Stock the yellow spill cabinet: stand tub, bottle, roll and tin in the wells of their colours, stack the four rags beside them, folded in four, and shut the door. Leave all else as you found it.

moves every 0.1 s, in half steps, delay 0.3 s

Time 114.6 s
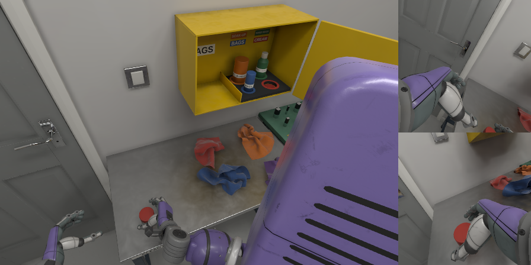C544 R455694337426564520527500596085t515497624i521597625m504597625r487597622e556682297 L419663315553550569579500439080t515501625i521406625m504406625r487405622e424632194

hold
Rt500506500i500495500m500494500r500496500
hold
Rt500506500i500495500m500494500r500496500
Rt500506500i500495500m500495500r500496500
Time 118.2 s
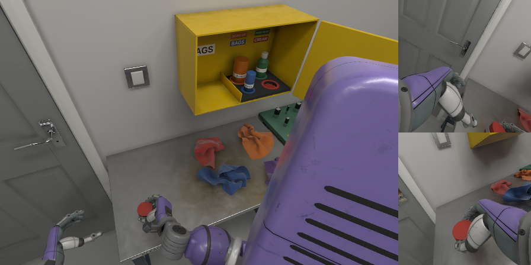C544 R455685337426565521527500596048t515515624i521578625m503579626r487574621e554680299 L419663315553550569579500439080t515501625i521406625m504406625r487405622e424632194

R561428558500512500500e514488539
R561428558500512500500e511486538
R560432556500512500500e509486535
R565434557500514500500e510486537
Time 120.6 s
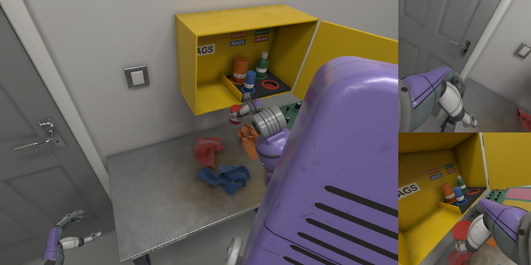C544 R541617402447564555572500569048t515515624i521578625m504579626r488574622e582651340 L419663315553550569579500439080t515501625i521406625m504406625r487405622e424632194

R586474556500516500500e536468510
R585484558500516500500
R586490563500518500500
R580494565500516500500
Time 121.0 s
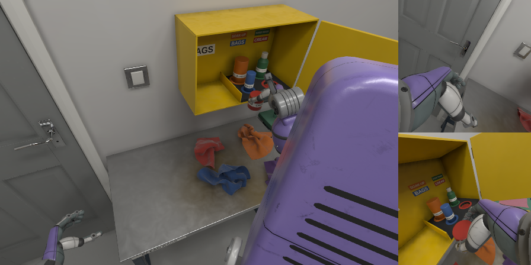C544 R559609413453564560579500561048t515515624i521578625m504579626r488574622e588644343 L419663315553550569579500439080t515501625i521406625m504406625r487405622e424632194

R571496566502514499500
R555500567502512499500
R541502569500510500500
R522504569
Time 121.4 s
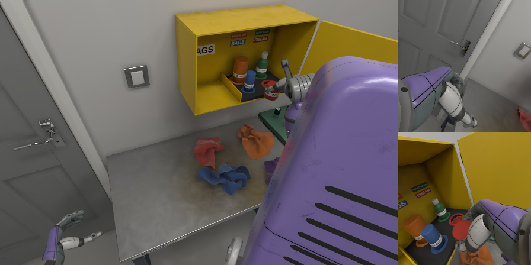C544 R576607426460565564585501552048t515515624i521578625m504579626r488574622e593639344 L419663315553550569579500439080t515501625i521406625m504406625r487405622e424632194

R510508568502504499500
R499510566
R494510559
R489512551
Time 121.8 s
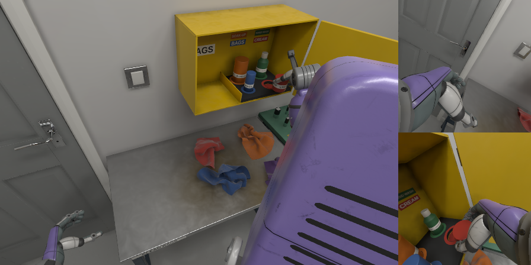C544 R584608440463565566588501548048t515515624i521578625m504579626r488574622e591633347 L419663315553550569579500439080t515501625i521406625m504406625r487405622e424632194

R487512542t502522496m500491497
R488512532
R488512522
R492514513
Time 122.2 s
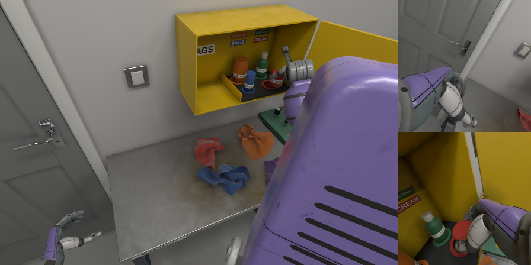C544 R584611452464565567588500547048t515515624i521578625m504579626r488574622e587627350 L419663315553550569579500439080t515501625i521406625m504406625r487405622e424632194

R496510508
hold
hold
hold
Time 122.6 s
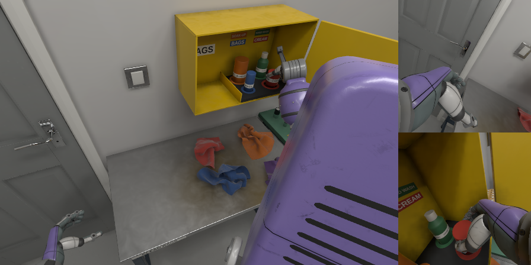C544 R582613456464565567588500547048t515515624i521578625m504578625r488574622e585626350 L419663315553550569579500439080t515501625i521406625m504406625r487405622e424632194

R499500498
hold
hold
R500500500500498500500
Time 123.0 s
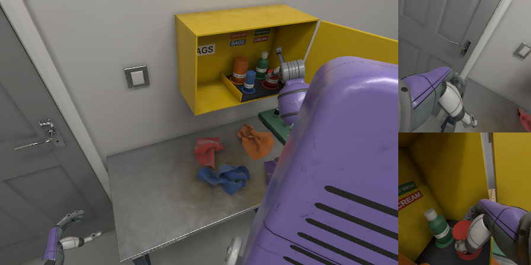C544 R582614456464565567588500547048t515515624i521578625m504578625r488574622e585626350 L419663315553550569579500439080t515501625i521406625m504406625r487405622e424632194

hold
hold
R500498500497500499500
R500498500494500499500
R497500499
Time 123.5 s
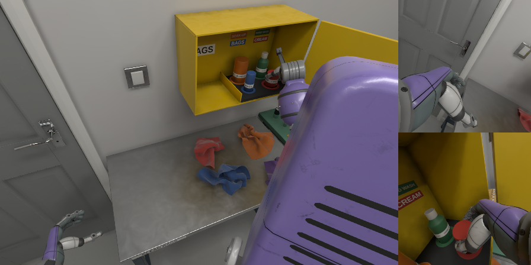C544 R582614456464565567588500548048t515515624i521578625m504578625r488574622e585627350 L419663315553550569579500439080t515501625i521406625m504406625r487405622e424632194

R500502500497500499500
R500502500
R500500500
R499502498
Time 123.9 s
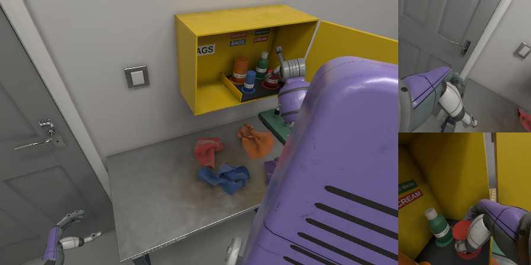C544 R581614456464567565588501548048t515515624i521578625m504578625r488574622e584625351 L419663315553550569579500439080t515501625i521406625m504406625r487405622e424632194

R500504500
R500506500
R500506500
R500506500
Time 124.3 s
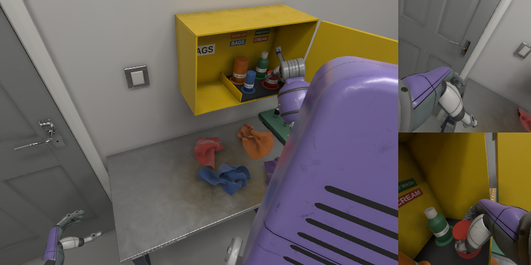C544 R581614456464567565588501548048t515515624i521578625m504578625r488574622e584625350 L419663315553550569579500439080t515501625i521406625m504406625r487405622e424632194

R500506500
hold
hold
hold
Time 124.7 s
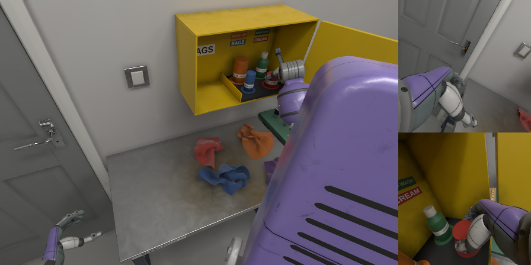C544 R581616456464567565588501548048t515515624i521578625m504578625r488574622e584626350 L419663315553550569579500439080t515501625i521406625m504406625r487405622e424632194

R502502499
R500504500t500522496m501492498r500498500
R500506500
R499506498
R499506498
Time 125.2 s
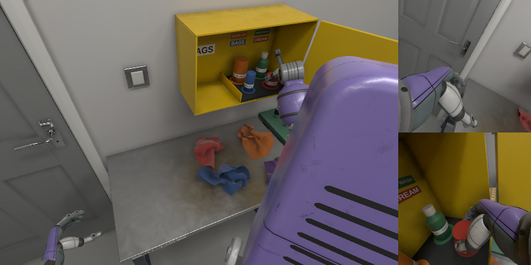C544 R582617456464567565588501548048t515515624i521578625m504578625r488574622e585627350 L419663315553550569579500439080t515501625i521406625m504406625r487405622e424632194

R500504500
hold
hold
hold
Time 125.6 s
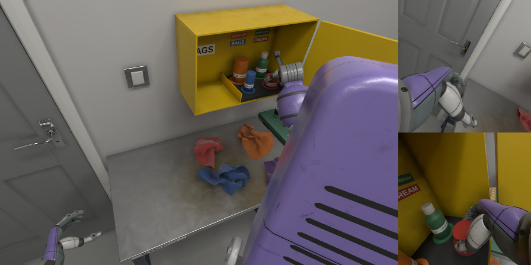C544 R581618456464567565588501548048t515515624i521578625m504579625r488574622e585628350 L419663315553550569579500439080t515501625i521406625m504406625r487405622e424632194

Rt500511498i500493499m500496499r500499500
Rt501500500i500499500m500499500r500499500
Rt500499500i500501500m500501500r500501500
Rt500499500i500502500m500502500r500502500
Rt500499500i500503500m500503500r500503500
Rt500498500i500503500m500503500r500504500
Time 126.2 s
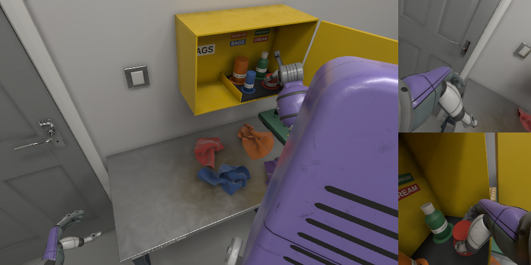C544 R581618456464567565588501548052t515512624i521579625m504580625r487575622e585628350 L419663315553550569579500439080t515501625i521406625m504406625r487405622e424632194

Rt500492500i500508500m500508500r500513500
Rt500491500i500509500m500509500r500514500
hold
Rt500497500m500505500
Rm500504500
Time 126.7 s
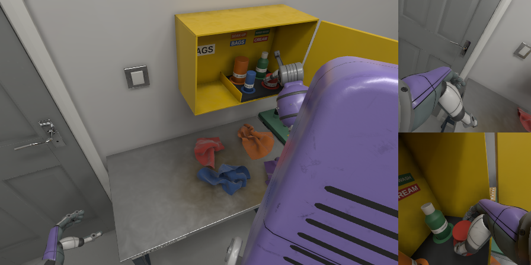C544 R581618456464567565588501548065t515506624i521587626m504586625r487587622e584628350 L419663315553550569579500439080t515501625i521406625m504406625r487405622e424632194

Rm500504500
hold
R504500499m500504499
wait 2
R507492496m500504499
R511482491
R514476486
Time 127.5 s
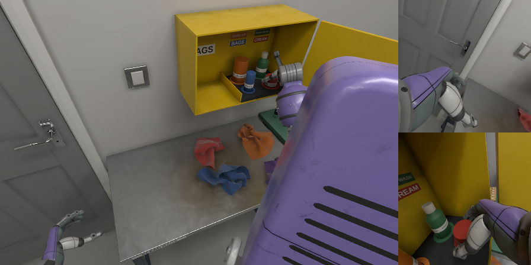C544 R581618456464567565588501548072t515503624i521590625m504590625r487591622e584628350 L419663315553550569579500439080t515501625i521406625m504406625r487405622e424632194

R517476482
R520478477
R524478472m499505500
R527478465
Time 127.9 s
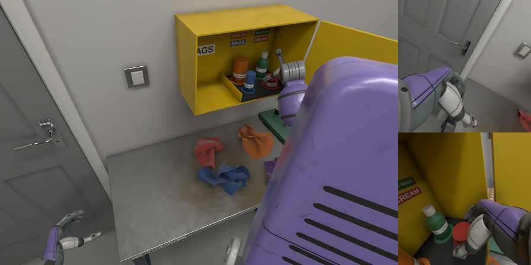C544 R582614454464567565588501548072t515503624i521590625m504590625r487591622e585628350 L419663315553550569579500439080t515501625i521406625m504406625r487405622e424632194

R530478458
R530482448
R530486441
R531488428
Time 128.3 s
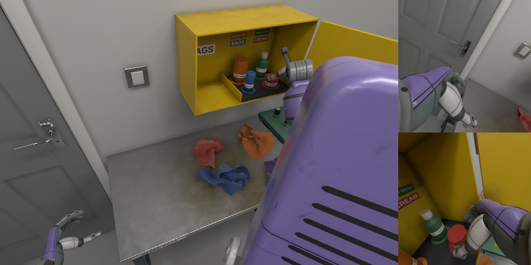C544 R585610447464567565588501548072t515503624i521590625m504591626r488590622e589630348 L419663315553550569579500439080t515501625i521406625m504406625r487405622e424632194

R524492424m499506499
R510500421m500499500e533532478
R504502423m501496500
R503500447
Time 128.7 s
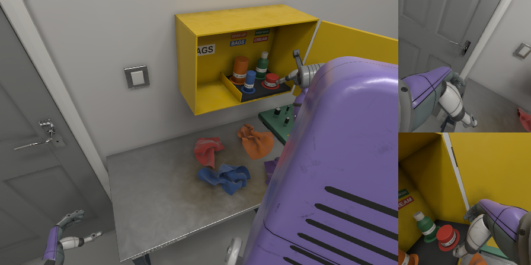C544 R590608434464567565588501547074t515503624i521590625m503594625r488591622e595636345 L419663315553550569579500439080t515501625i521406625m504406625r487405622e424632194

R503500479
hold
R500502500
hold
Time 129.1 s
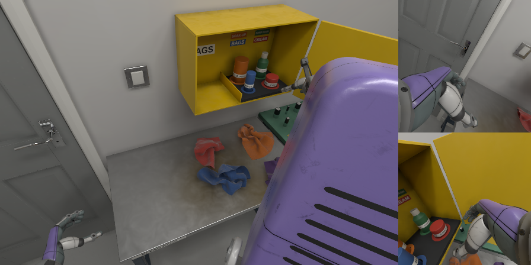C544 R590608423464567565588501548072t515503624i521590625m504591625r488591622e599640342 L419663315553550569579500439080t515501625i521406625m504406625r487405622e424632194

hold
R493518490502492503500t500503500i500497500m500497500r500498500 L504494514495508511500t500498500i500503500m500503500r500503500e478474517
R486538483505484504500t500508500i500492500m500491500r500493500 L509490528492516520500t500492500i500509500m500508500r500508500e459446535
R481550479506478506500t500501500i500499500m500499500 L513488537489522527500t500489500i500513500m500512500r500512500e450434548
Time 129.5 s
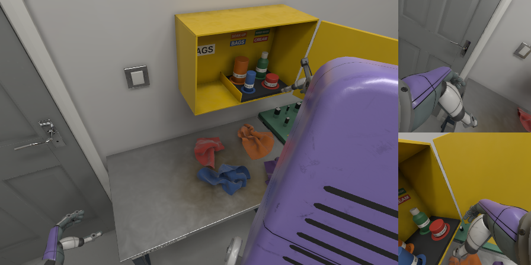C544 R590608423464567565588501548072t515503624i521590625m504591625r488591622e599640342 L419663315553550569579500439080t515501625i521406625m504406625r487405622e424632194

R483550478507478507500t500507500i500497500m500498500r500493500 L513488537489522527500t500489500i500512500m500512500r500512500e457440551
R482552476507478507500t500501500i500498500m500498500r500499500 L513488537490522528500t500490500i500505500m500506500r500510500e462444555
R482548476507478507500t500504500i500495500m500495500r500496500 L512486535492522527500t500497500i500505500m500505500r500505500e467446551
R482548476506478506500t500504500i500495500m500495500 L512490535491522526500t500497500m500504500r500503500
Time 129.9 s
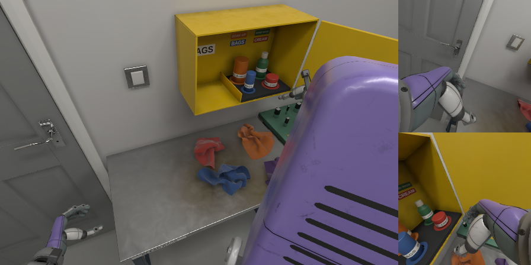C544 R586617419453563562581502559064t515507625i521586625m504587625r488584622e601650335 L421662321552563558570508429059t515491625i521418625m504417625r487416622e416621202

R483548478506480506500m500496500 L512490535490520524500t500497500
R483548478506478506500t500505500i500497500m500499500 L513486537489520527500t500498500m500501500
R481550479506478508500t501513498i500492499m500496499 L515488536490522528500t501490498i500506499m500503499
R483548478506478508500t500502500i500498500m500499500 L515488536489522527500t500498500i500501500m500501500e489474551
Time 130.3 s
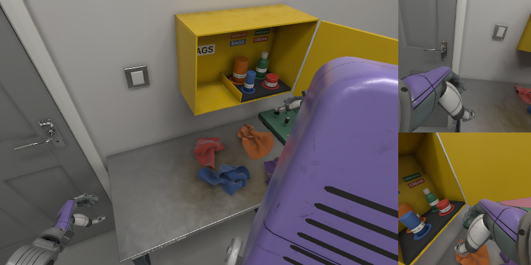C544 R582626414442558557571502570053t515513625i521580625m504581625r488580622e601661326 L424660328547575546556515419048t515486625i521423625m504423625r487422622e410612213

R482548476506480506500t500497500i500502500 L513488534489520527500i500499500m501500500
R480548477506478506500 L515488536491522526500
R480544477507478507500 L513486537492522527500t500502500m500499500
R478546478506478508500t500499500e496518469 L515490536489522527500e495480557
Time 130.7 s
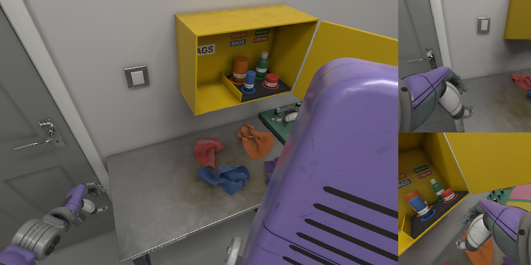C544 R578636409431553550559502580045t515518624i521577625m504579625r488580622e601670317 L426658335538586533540517410042t515482624i521425625m504424625r487422622e407606224

R478542478504480507500e498516458 L515490536489520527500
R477540477503478508500 L516492535489522527500e499478556
R476538478503478508500 L515488536491520526500
R473540477503478508500 L516494535491520526500
